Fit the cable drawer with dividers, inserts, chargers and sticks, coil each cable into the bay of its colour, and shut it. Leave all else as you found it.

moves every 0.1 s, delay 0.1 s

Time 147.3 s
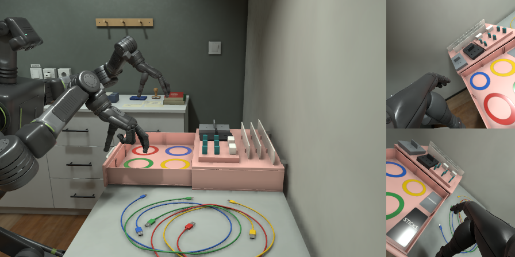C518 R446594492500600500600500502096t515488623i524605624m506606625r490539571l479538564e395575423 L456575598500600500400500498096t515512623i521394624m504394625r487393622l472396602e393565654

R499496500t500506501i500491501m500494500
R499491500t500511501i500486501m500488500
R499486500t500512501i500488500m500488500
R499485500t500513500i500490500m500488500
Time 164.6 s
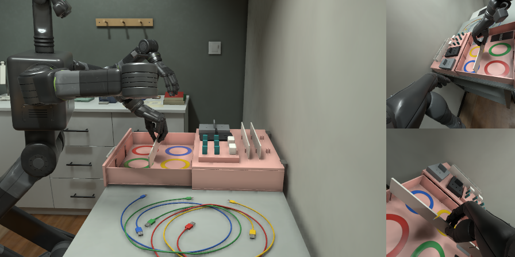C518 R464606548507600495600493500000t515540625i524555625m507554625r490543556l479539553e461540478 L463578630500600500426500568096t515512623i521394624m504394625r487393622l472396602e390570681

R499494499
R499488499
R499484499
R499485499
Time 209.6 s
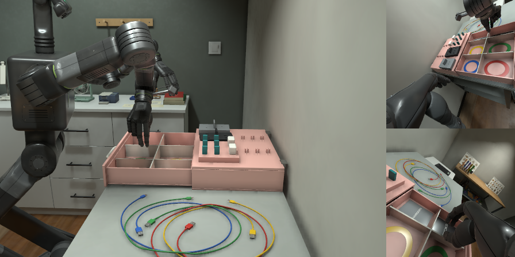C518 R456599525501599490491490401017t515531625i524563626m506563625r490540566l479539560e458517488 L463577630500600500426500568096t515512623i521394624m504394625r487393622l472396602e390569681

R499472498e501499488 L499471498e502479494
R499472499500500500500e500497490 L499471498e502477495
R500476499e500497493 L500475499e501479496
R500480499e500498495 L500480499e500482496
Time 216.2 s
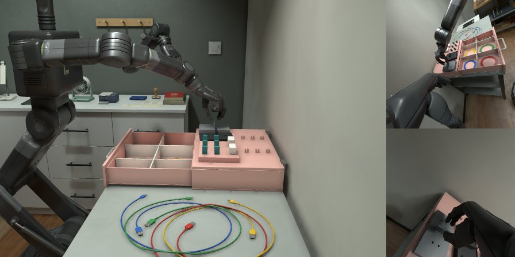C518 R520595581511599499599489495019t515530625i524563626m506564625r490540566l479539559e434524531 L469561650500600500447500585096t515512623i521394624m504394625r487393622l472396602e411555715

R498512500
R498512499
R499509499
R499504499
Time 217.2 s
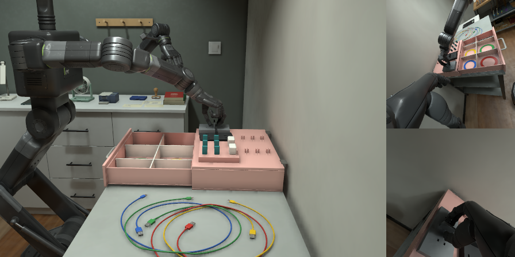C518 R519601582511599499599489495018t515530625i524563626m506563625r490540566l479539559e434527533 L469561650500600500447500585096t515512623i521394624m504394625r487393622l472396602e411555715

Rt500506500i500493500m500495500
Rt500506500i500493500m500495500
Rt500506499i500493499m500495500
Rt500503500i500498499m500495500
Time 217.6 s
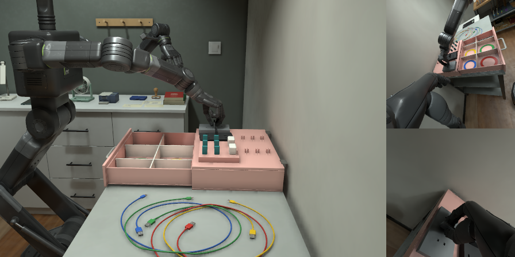C518 R519601582511599500599489495004t515537625i524555627m506556625r490540566l479539559e435527533 L469561650500600500447500585096t515512623i521394624m504394625r487393622l472396602e411555715

Rt500504499i499496499m500499500
Rt501512496i498493498m500497498r500500499l500500499
Rt502519493i498490496m499494496r500500497l500500497
Rt502522491i497488495m499491495l501500497
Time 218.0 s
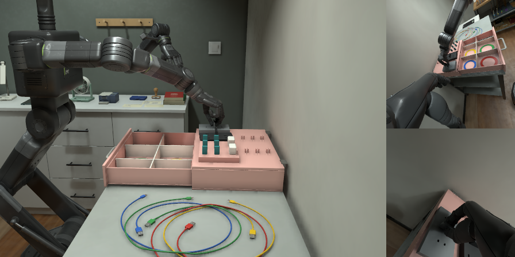C518 R519601582511599499599489495001t515538625i524554626m506555625r490540565l479539558e435527533 L469561650500600500447500585096t515512623i521394624m504394625r487393622l472396602e411555715

Rt503521492r500500497l501501497
Rr500500497l501501497
hold
Rr500500497l500500498
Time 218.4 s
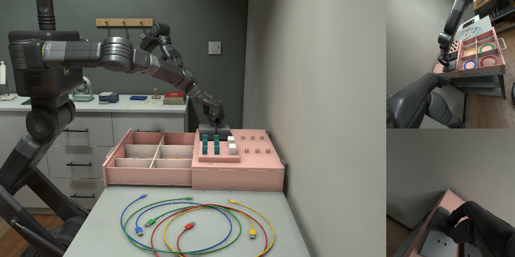C518 R519601582511599499599489495001t514539625i524554626m506555625r490540561l479540555e435527533 L469561650500600500447500585096t515512623i521394624m504394625r487393622l472396602e411555715

hold
Rr500501497l500500498
R499495499
R499489499
R498478497r500501499l500501499
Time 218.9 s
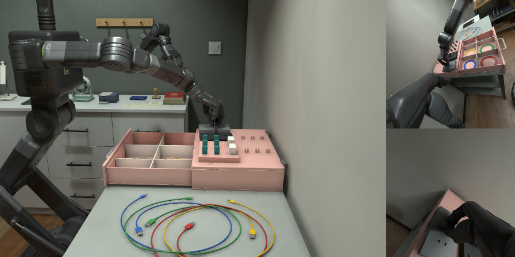C518 R519600582511599499599489495001t514539625i524554626m506555625r490541558l479540552e434527533 L469561650500600500447500585096t515512623i521394624m504394625r487393622l472396602e411555715

R496466494
R490463483
R481470467501500500500r499501499l500501499
R474482453
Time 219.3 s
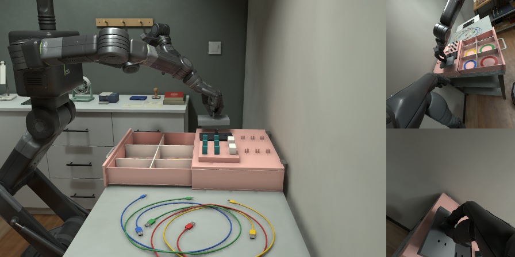C518 R516587576511599500599489495001t514539625i524554626m506555625r490542557l478541551e432518523 L469561651500600500447500585096t515512623i521394624m504394625r487393622l472396602e411555715

R471492448
R470497447501500501500
R470498447502500501500
R470498447
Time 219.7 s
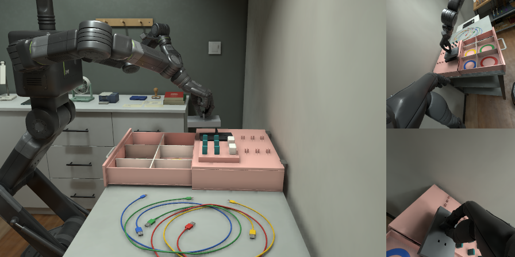C518 R506585558511599501599489495001t514539625i524554626m506555625r490542556l478542551e425515508 L469561650500600500447500585096t515512623i521394624m504394625r487393622l472396602e411555715

R470498447
R470498448501500500500e463498459
R471498448
R471499448501500500500
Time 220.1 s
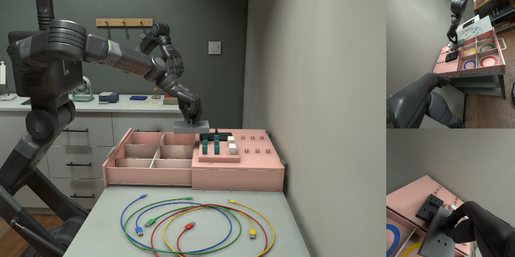C518 R493585535511599503599489494001t514539625i524554626m506555625r490542556l478542551e406514485 L469561650500600500447500585096t515512623i521394624m504394625r487393622l472396602e412556715

R471499449
R473503453501500501500e457516469
R477508460501500501500
R483515471
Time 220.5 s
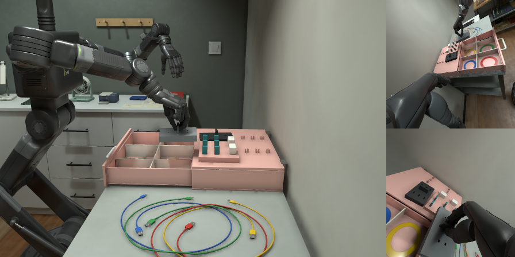C518 R483586518511599504599489494001t514539625i524554626m506555625r490542556l478542551e393517475 L469561650500600500447500585096t515512623i521394624m504394625r487393622l472396602e412556715

R489521482
R494527491
R497529497500500500500
R499527500
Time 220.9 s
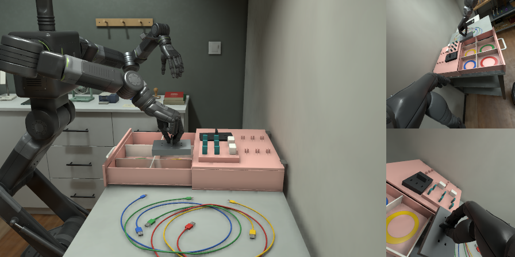C518 R480595511510599505599490494001t514539625i524554626m506555625r490542556l478542551e386523471 L469561650500600500447500585096t515512623i521394624m504394625r487393622l472396602e412556715

R499520501
R499512501
R499505501
hold
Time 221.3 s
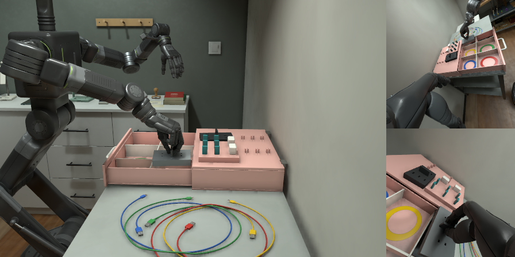C518 R480603511510599505599490494001t514539625i524554626m506555625r490542556l478542551e388526472 L469561650500600500447500585096t515512623i521394624m504394625r487393622l472396602e412556715

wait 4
R499498501
hold
hold
R499499501500502500500
R499499502501506501500
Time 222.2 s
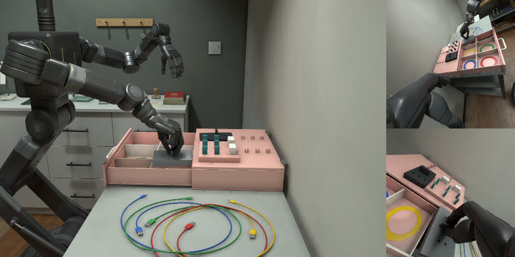C518 R480603511511599505599490493001t514539625i524554626m506555625r490542556l478542551e389526472 L469561650500600500447500585096t515512623i521394624m504394625r487393622l472396602e412556715

R499500502501507501500
R500502501
R500504501
R499504500
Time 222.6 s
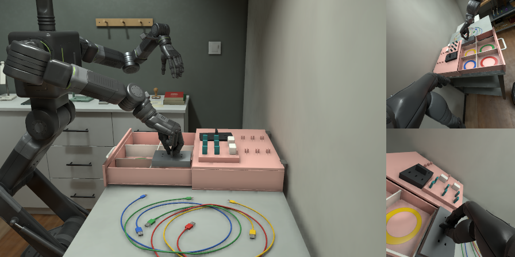C518 R480604512510599505599491487001t514539625i524554626m506555625r490542556l478542551e390527473 L469561650500600500447500585096t515512623i521394624m504394625r487393622l472396602e412556715

R499503500
R499502498
R499501497
R498501497
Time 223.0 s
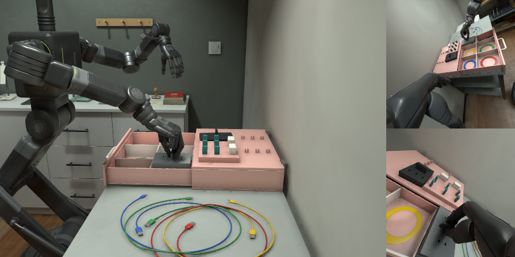C518 R480606511510599505599491487001t514539625i524554626m506555625r490542556l478542551e390528473 L469561650500600500447500585096t515512623i521394624m504394625r487393622l472396602e412556715

R498502499499500500500
R499503500498500500500
R499504501498500500500
R499505502498500500500
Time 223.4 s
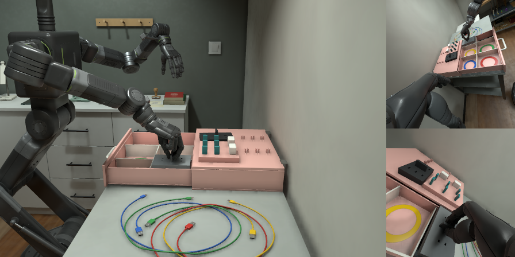C518 R480607511510599503599491487001t514539625i524554626m506555625r490542556l478542551e390528473 L469561650500600500447500585096t515512623i521394624m504394625r487393622l472396602e412556715

R499505502498500500500
R499505502498500500500
R499504501
R499505501499500500500
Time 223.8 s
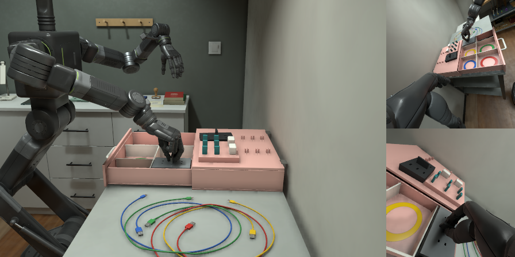C518 R480610511510600501599491488001t514539625i524554626m506555625r490542556l478542551e392529473 L469561650500600500447500585096t515512623i521394624m504394625r487393622l472396602e412556715

R499505501499500500500e505500503
R499505501t505520492m499490495r500501500
R499505500
R499506500
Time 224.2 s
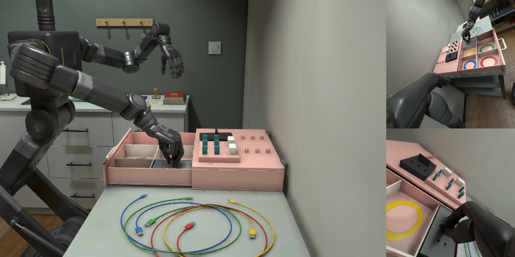C518 R480612511509600500599491488001t515539625i524554626m506555625r490543556l478542551e393529474 L469561650500600500447500585096t515512623i521394624m504394625r487393622l472396602e412555715

R499504500
R499504501
R499505501
R499505501
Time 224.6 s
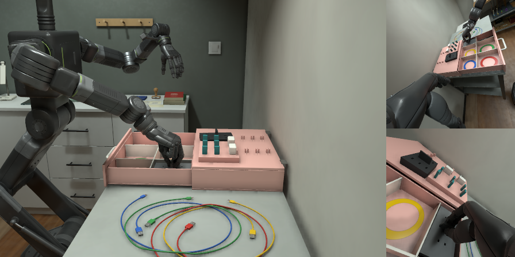C518 R480615511509600500599491488001t515539625i524554626m505555625r490543556l478542551e394531474 L469561650500600500447500585096t515512623i521394624m504394625r487393622l472396602e411555715

R499504500
R499504500
R499505500
R499505500
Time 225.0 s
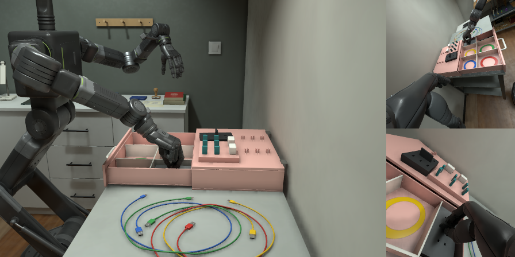C518 R480617511509600500599491488001t515539625i524554626m505555625r490543556l478542551e394532475 L469561650500600500447500585096t515512623i521394624m504394625r487393622l472396602e411555715

R499505500
hold
hold
hold
Rt502510497i499494498m500495498
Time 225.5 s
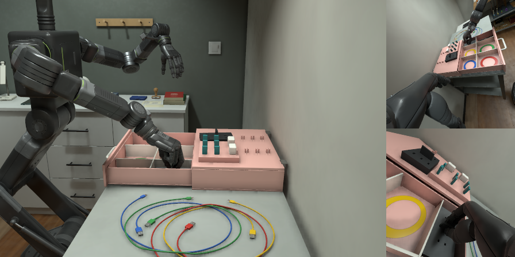C518 R480619511510600500599491488001t515538625i524554626m505555625r490543556l478542551e395533475 L469561650500600500447500585096t515512623i521394624m504394625r487393622l472396602e411555715

R499499500t500499500i500499500m500499500
Ri500501500m500501500
Rt500499500i499502500m500502500
Rt500499500i500502500m500502500
Rt500498500i500503500m500503500
Rt500492500i500510500m500508500r500498503l500499503
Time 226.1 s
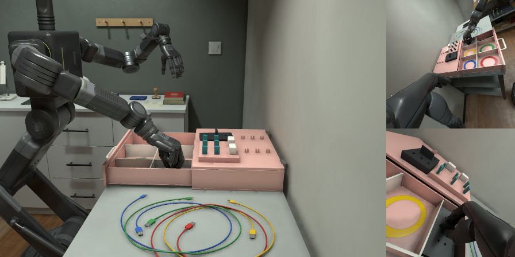C518 R480619511509600500599491488006t515536625i524556626m506557626r490543556l478542551e395533475 L469561650500600500447500585096t515512623i521394624m504394625r487393622l472396602e411555715

Rt500494499i500508499m500506499r500499503
Ri500505499m501503500r500498506l501498506
Rm501501500r500499505l501499504
R499495501r500500504l500500503
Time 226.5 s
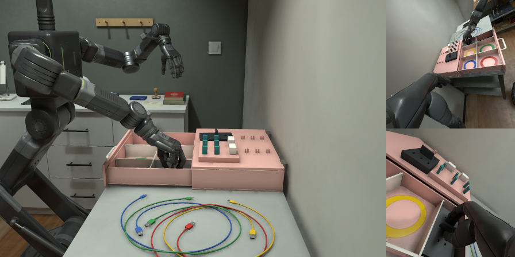C518 R480619511509600500599491488019t514530624i524564625m506564625r490541560l478540554e395533475 L469561650500600500447500585096t515512623i521394624m504394625r487393622l472396602e411555715

R499490501r500500502l500500502
R499480501i500499500r500500502
R499468501l501500501
R505459507l501500501
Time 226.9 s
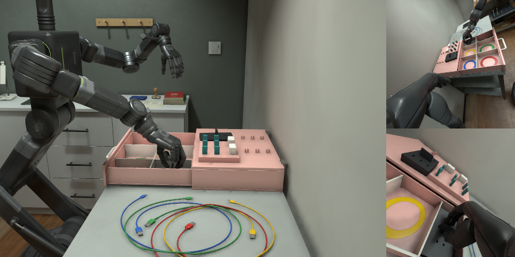C518 R480614512509600500599491488019t515530624i524564625m507564625r490541565l478539558e393530474 L469561650500600500447500585096t515512623i521394624m504394625r487393622l472396602e411555715

R515457517500498500500r500499501e510479506
R525464528499496500500e524480515
R532473536499495500500l500500501e533485523
R535481539500496499500e536489528
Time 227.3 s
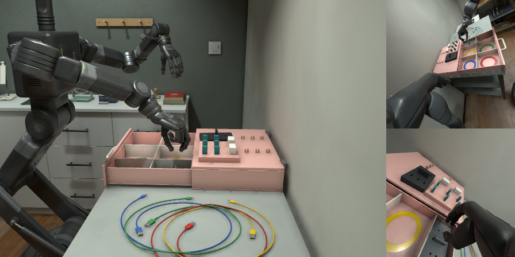C518 R485601517510600500599490490019t515530624i524563625m507564625r490540566l479539559e397524477 L469561650500600500447500585096t515512623i521394624m504394625r487393622l472396602e412556715

R536484541500496499500e537493531
R536486541500495499500e536495534
R535487540500495500500e534497536
R536487540500495499500e532497538
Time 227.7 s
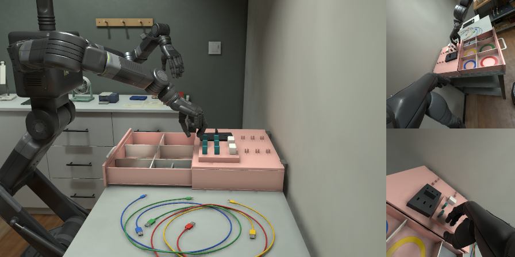C518 R501594535510600500599490497019t515530624i524563625m507564625r490540566l479539560e414520492 L469561650500600500447500585096t515512623i521394624m504394625r487393622l472396602e412556715

R536487540499495499500
R534491538499496499500
R529498533500497499500
R520507523500498499500
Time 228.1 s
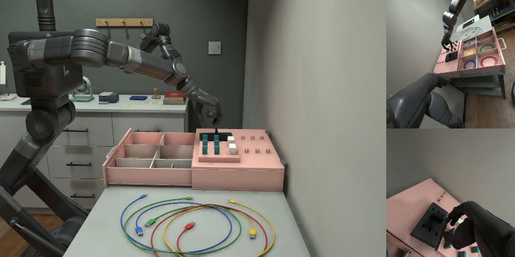C518 R514590548510599500599490503019t515530624i524563625m507564625r490540566l479539560e423520504 L469561650500600500447500585096t515512623i521394624m504394625r487393622l472396602e412556715

R510511510
R502510502
hold
hold
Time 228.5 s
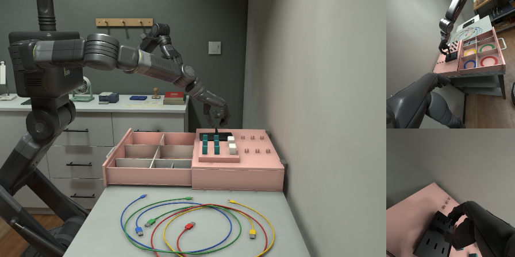C518 R520594555510599500599490505019t515530624i524563625m507564625r490540566l479539560e428524511 L469561650500600500447500585096t515512623i521394624m504394625r487393622l472396602e412556715

hold
hold
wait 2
R499499498
hold
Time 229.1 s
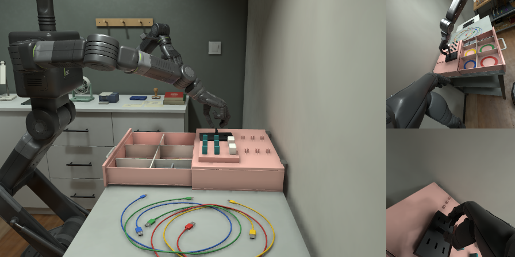C518 R520594554511599500599489505019t515530624i524563625m507564625r490540566l479539560e428524511 L469561650500600500447500585096t515512623i521394624m504394625r487393622l472396602e412556715

hold
hold
R498503499
R498506499
R498511499
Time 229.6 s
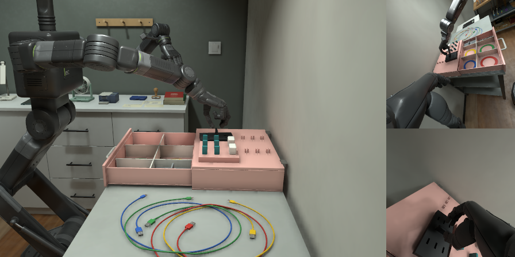C518 R520595554511599500599489505019t515530624i524563625m507564625r490540566l479539560e428524511 L469561650500600500447500585096t515512623i521394624m504394625r487393622l472396602e412556715

R499513499501500500500
R499513499
R499509499
R499504500
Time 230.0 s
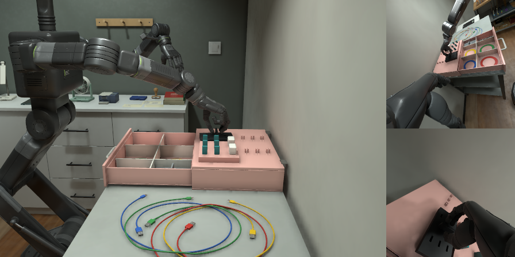C518 R520600554511599501599489505019t515530624i524563625m507564625r490540566l479539560e428528511 L469561650500600500447500585096t515512623i521394624m504394625r487393622l472396602e412556715

hold
hold
Rt500502500i500497500m500497500
Rt500504500i500495500m500495500
